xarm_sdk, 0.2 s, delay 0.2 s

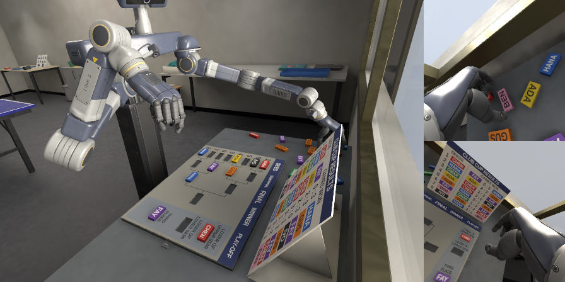R 398 -353 335, 0 1 -100, 100 -1 0, 17, tips 15 24 124, 15 69 125, 7 43 74, -10 40 66, -22 39 60. L 743 238 52, 0 0 -100, -99 -11 0, 45, tips 15 -5 125, 15 -88 126, 6 -43 74, -10 -40 66, -21 -39 59. Base. Camera 756 -748 546, -47 77 -44, 87 49 -7
right.set_servo_cartesian([398.2, -352.7, 334.6, 180.0, -0.3, 89.6])
right.set_gripper_position(154)
right.move_thumb(15.2, 24.0, 124.5)
right.move_index(15.1, 69.3, 124.9)
right.move_middle(6.7, 43.4, 73.9)
right.move_ring(-9.9, 40.2, 65.8)
right.move_little(-21.5, 39.3, 59.5)
left.set_servo_cartesian([742.9, 238.0, 52.2, 180.0, -0.1, -83.8])
left.set_gripper_position(401)
left.move_thumb(15.3, -5.4, 124.6)
left.move_index(15.2, -88.1, 125.7)
left.move_middle(6.2, -43.3, 73.7)
left.move_ring(-9.7, -40.2, 65.8)
left.move_little(-21.2, -39.0, 59.4)
base.move(0.0, 0.0, 0.0)

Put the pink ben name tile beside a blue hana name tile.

right.set_servo_cartesian([400.3, -350.4, 334.5, 180.1, -0.2, 89.6])
right.set_gripper_position(153)
right.move_thumb(15.4, 24.6, 124.0)
right.move_index(15.7, 68.5, 124.9)
right.move_middle(6.6, 43.5, 74.1)
right.move_ring(-9.9, 40.4, 65.8)
right.move_little(-21.4, 39.5, 59.2)
left.set_servo_cartesian([744.1, 239.7, 49.9, 179.9, -0.2, -83.8])
left.set_gripper_position(407)
left.move_thumb(15.2, -5.2, 124.6)
left.move_index(15.2, -87.7, 125.7)
left.move_middle(6.2, -43.3, 73.8)
left.move_ring(-9.8, -40.1, 65.8)
left.move_little(-20.9, -39.1, 59.4)
